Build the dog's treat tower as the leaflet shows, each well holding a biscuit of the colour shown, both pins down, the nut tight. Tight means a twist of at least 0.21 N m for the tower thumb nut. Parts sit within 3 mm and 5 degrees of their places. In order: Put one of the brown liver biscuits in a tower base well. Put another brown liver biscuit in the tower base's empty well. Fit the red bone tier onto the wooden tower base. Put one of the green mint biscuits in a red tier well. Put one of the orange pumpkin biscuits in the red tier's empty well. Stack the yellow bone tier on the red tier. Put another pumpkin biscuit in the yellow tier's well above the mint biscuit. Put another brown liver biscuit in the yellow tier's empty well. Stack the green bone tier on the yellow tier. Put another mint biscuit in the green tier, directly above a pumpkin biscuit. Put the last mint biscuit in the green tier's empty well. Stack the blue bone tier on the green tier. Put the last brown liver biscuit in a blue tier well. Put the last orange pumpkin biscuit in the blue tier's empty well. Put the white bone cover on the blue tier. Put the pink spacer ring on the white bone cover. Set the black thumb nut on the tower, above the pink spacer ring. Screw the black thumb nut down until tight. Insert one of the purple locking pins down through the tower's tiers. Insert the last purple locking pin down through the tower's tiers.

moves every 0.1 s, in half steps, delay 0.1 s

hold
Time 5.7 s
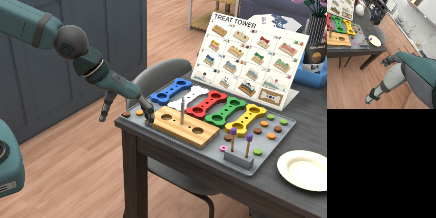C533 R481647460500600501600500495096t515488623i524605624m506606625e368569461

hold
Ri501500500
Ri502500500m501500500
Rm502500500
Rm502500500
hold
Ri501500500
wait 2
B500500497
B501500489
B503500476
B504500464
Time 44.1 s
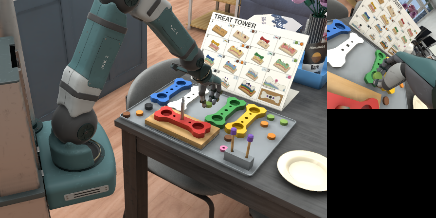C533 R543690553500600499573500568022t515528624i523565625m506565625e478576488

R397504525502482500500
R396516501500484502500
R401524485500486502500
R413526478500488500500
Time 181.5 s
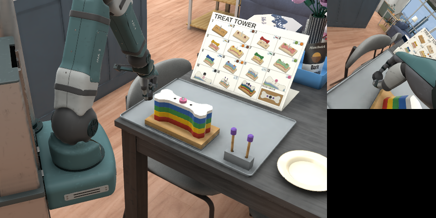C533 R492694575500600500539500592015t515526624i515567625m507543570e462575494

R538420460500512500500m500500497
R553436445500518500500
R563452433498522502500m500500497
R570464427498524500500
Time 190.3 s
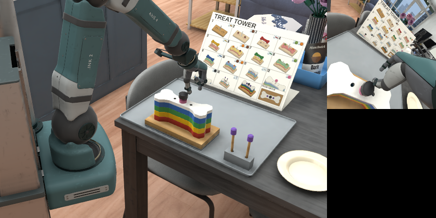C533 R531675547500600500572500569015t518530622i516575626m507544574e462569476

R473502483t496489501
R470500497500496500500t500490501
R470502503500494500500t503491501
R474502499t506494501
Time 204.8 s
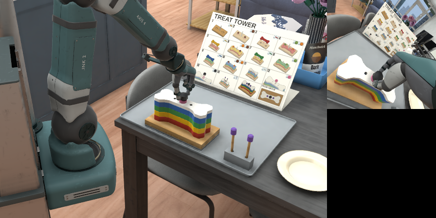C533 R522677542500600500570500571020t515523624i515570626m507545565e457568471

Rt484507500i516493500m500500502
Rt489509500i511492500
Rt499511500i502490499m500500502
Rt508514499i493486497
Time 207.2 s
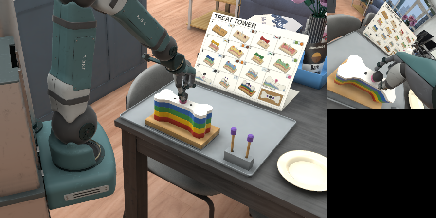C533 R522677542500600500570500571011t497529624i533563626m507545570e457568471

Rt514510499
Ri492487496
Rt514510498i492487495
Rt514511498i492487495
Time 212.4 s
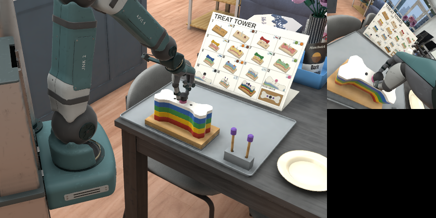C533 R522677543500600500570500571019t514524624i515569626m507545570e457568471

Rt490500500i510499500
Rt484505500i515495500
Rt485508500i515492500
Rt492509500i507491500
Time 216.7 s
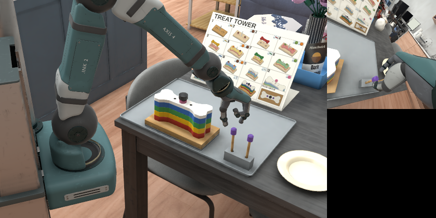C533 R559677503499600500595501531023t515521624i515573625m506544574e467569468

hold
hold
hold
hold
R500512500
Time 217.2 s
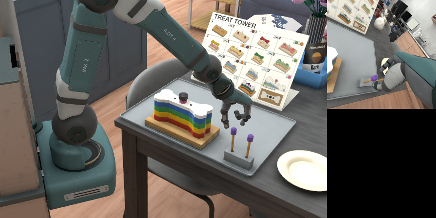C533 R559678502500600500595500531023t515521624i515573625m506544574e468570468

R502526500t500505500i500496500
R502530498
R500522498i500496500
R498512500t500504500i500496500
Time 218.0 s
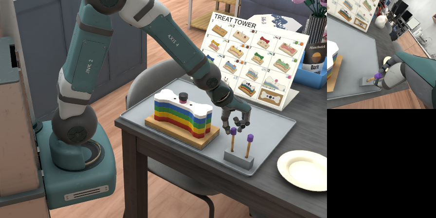C533 R559683502500600500595500531011t515530624i515566625m506544574e472571470

Rt500504500i500496500
Rt500504500i500496500
Rt500500499i500499500
Rt501504498i501495498m500500499
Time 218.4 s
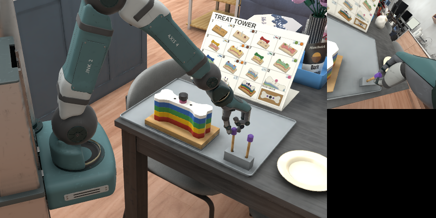C533 R559683502500600500595500531006t515533625i515563626m506544574e472571470

R500498500t501509497i502490497m500500497
R500480500t501513496i502488496
R500458500m500500497
R498434502i501490497m500500497
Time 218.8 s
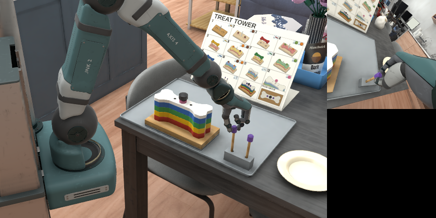C533 R560680502500600500595500531004t515533624i516561625m506544572e470570469

R494416506500498500500m500500497
R483410519500494500500m500500497
R468416534500490502500t502511497m500500497
R455432552500484502500
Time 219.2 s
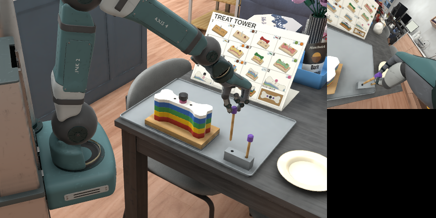C533 R557663505500600500594499533004t515534623i515561625m506544568e460568466

R445448563500480500500m500500497
R436460571500478500500
R432466577500476502500m500500497
R432470579500474502500
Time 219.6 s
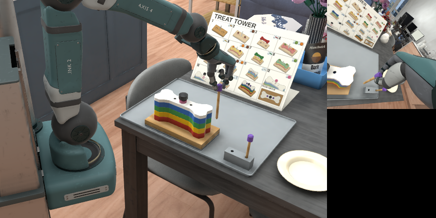C533 R545652517500600500588500547004t515534624i515561625m507544565e449567463

R432472579500474502500
R434474573502476502500
R443480565502480500500
R460496546502486500500
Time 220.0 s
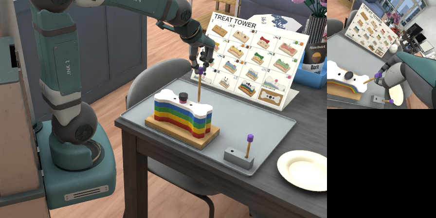C533 R532646532500600499579500562004t515534624i515561625m507544563e445567460

R477512529500492502500
R489514515
hold
R498500502502500500500
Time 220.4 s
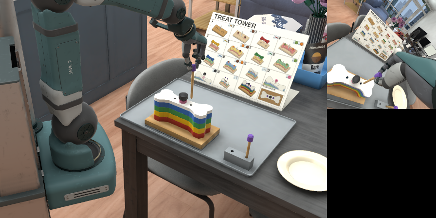C533 R528647537500600499575501566004t515534624i515561625m507544563e446567460

R498500500
hold
hold
R502512504
R502524506
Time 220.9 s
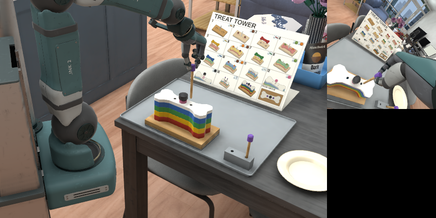C533 R528648537500600500575500566004t515534624i515561625m507544563e445567460

R502530504
R500528500
R500520500
R500516500
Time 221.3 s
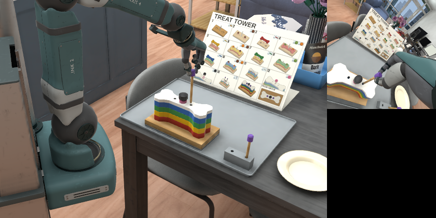C533 R528653538500600500575500566004t515534624i515561625m507544563e448567461

R500514500
R500514498
hold
R500502500
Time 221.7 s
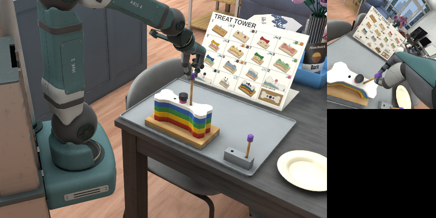C533 R528656537500600500575500566004t515534624i515561625m507544563e449567462

hold
hold
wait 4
R502514498
R502530498
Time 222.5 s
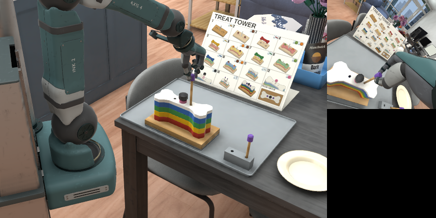C533 R528657537500600500575500566004t515534624i515561625m507544563e449567462

R502544498
R502550498500500500500
R500554498
R500556498
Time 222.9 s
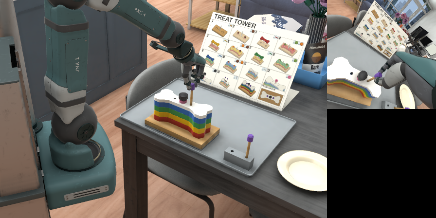C533 R528666537500600500575500566004t515534624i515561625m507544563e452567465

R500552500
R500548500
R500538500
R500530498
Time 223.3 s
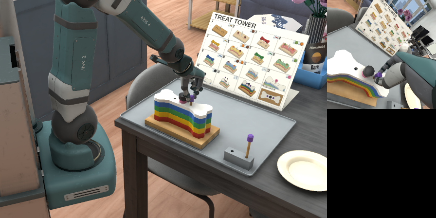C533 R528677537500600500575500566004t515534624i515561625m507544563e458568470

R500518498
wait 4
Rt501505499i501494499
Rt500501500i500499500
R500500500t500498500i500502500
Rt500496500i500504500
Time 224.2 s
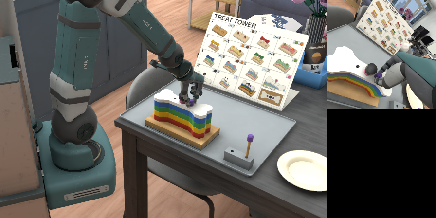C533 R528680537500600500575500566006t515533624i515562625m507544563e460568472

Rt500492500i500507500m500500502
Rt500492500m500497504
Rm500499508
hold
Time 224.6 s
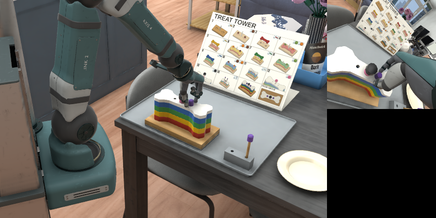C533 R528680537500600500575500566016t515525624i515569625m507542566e460568472

R500492500t500496500i500503500m500501506
R500478500i500503500m500501503
R500470500
R500470500m500501501
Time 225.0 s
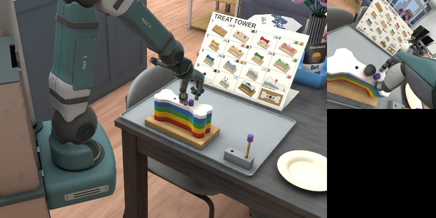C533 R528677537500600500575500566022t515521624i515572625m507543573e459568471

R500480500
R500490500
hold
hold
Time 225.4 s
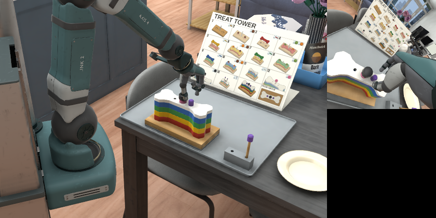C533 R528674537500600500575500566023t515521624i515573626m507544574e456568469

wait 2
R515500485500506500500
R532500468500512500500
R549502450500518500500
R561502437500522500500
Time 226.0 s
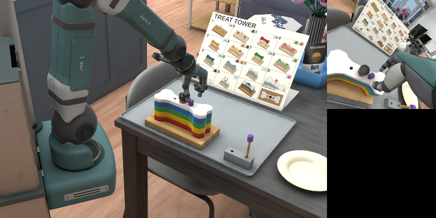C533 R530674535500600500577500564023t515521624i515573626m507544574e457568469

R570502427500524500500
R574502422500526498500
R574502420500526498500
R576502420498524500500
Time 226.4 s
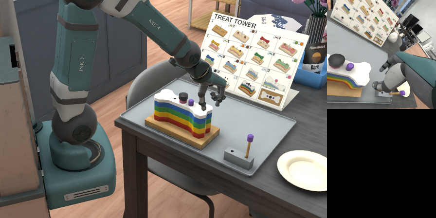C533 R543674522499600500587500550023t515521624i515573626m507544574e460568469

R576502418498524500500
R576502418498524498500
R570502421500520498500
R561504431498518498500
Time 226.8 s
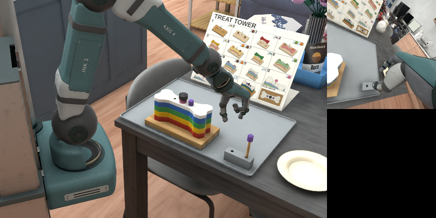C533 R560675505499600500595500532023t515521624i515573626m507544574e468570469

R543512450498512500500
R524518469500506500500
R511512485
hold
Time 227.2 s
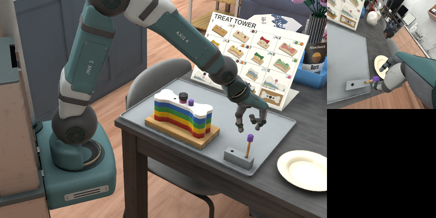C533 R569677495499600500597501523023t515521624i515573626m507544574e474571468

hold
R500500498500500500500
hold
hold
R502512498
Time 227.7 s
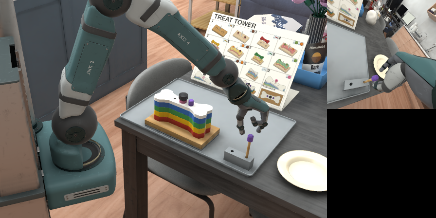C533 R570678494500600500597500522023t515521624i515573626m507544574e475571468

R504524496t500504501i500495500
R504526496500502500500
R502522498t500505500i500495500
R500512500t500506500i500494500
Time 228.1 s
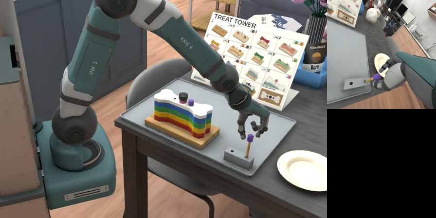C533 R571682493500600500598500522019t515523625i515569626m507544574e478572469

Rt500506500i500495500
Rt500505500i500494500
Rt500505500i500494500
Rt500505500i500494500
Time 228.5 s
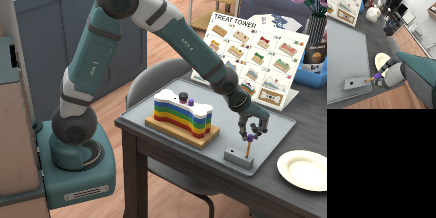C533 R571683493500600500598500522008t515530625i515562626m507544574e479573469

Rt500501500i500497500
Rt500505498i501494498
R500502500t501510496i502489496m500500497
Rt501514495i502487495
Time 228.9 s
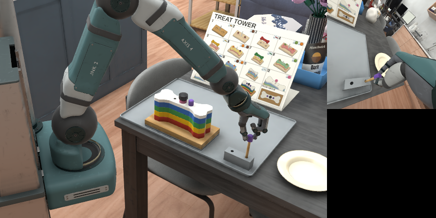C533 R571683493500600500598500522006t515531625i516560626m507544574e478573469

R500496500m500500497
R500478500t501514496m500500497
R498458500m500500497
R492434508500498500500m500500497
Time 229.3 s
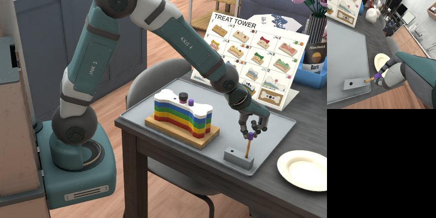C533 R571680493500600500598500522005t515532624i516559625m507544570e477572469

R483420517500494500500
R464424536500490500500t502514496m500500497
R445438553500484500500
R435452563500482502500
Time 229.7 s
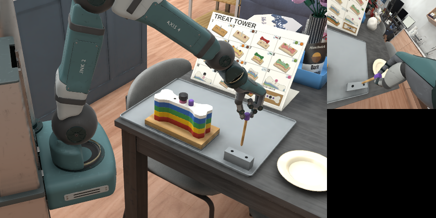C533 R565665499501600500596499527005t515532624i516559625m507544566e466569467

R431460569500480502500i502487496m500500497
R428464573500478500500
R426464574500476500500
R426464574500476502500
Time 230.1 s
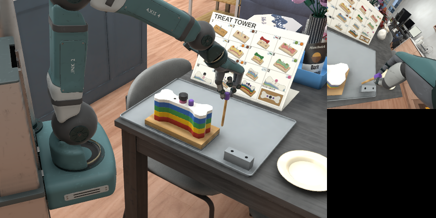C533 R551656512501600500591499542005t515533624i516560626m507544563e454567464

R426464574500476502500
R426464576502476502500
R426464576502476502500
R424464576500474502500
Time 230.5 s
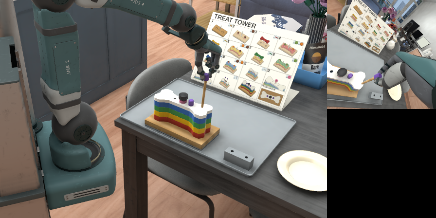C533 R536648527500600500582500557005t515533624i516560626m507544563e446567460

R426464576500474502500
R430470571502476502500
R437480563502478500500
R450500548502484500500
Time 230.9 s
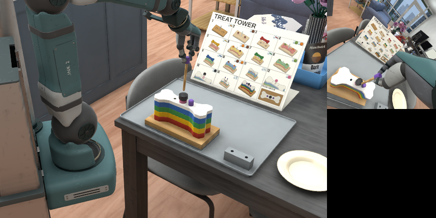C533 R522641541500600499570500571005t515533624i516560626m507544563e443567457

R466522534500490502500
R481534521500494502500
R492534510
R496522502
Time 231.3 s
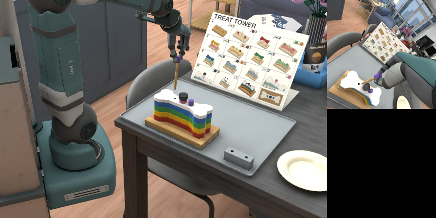C533 R516646546500600499565500576005t515533624i516560626m507544563e445567458

hold
hold
hold
hold
R504512502
